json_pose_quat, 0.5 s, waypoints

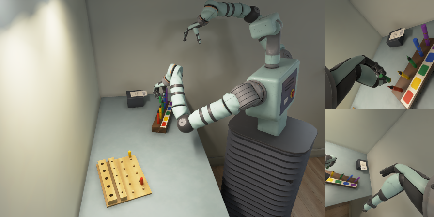R 490 21 496, 0 0 -100, 100 0 0, 81, tips 13 -10 103, 18 89 104, 3 90 105. L 556 229 208, 0 0 -100, -98 -21 0, 6, tips 12 -30 105, 20 -46 105, 5 -51 106. Base. Camera -313 1270 934, 55 -66 -51, -78 -63 -2
{"right": {"position": [0.490, 0.021, 0.496], "rotation": [0.001, 0.708, 0.707, 0.001], "gripper": 0.081, "thumb": [0.013, -0.010, 0.103], "index": [0.018, 0.089, 0.104], "middle": [0.003, 0.090, 0.105]}, "left": {"position": [0.556, 0.229, 0.208], "rotation": [0.000, -0.777, 0.630, 0.002], "gripper": 0.006, "thumb": [0.012, -0.030, 0.105], "index": [0.020, -0.046, 0.105], "middle": [0.005, -0.051, 0.106]}, "base": [0.000, 0.000, 0.000]}

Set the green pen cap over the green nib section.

{"right": {"position": [0.490, 0.020, 0.496]}, "left": {"position": [0.606, 0.150, 0.195], "rotation": [0.001, -0.717, 0.697, -0.001], "gripper": 0.000, "thumb": [0.012, -0.037, 0.103], "index": [0.020, -0.044, 0.104], "middle": [0.005, -0.047, 0.104]}}
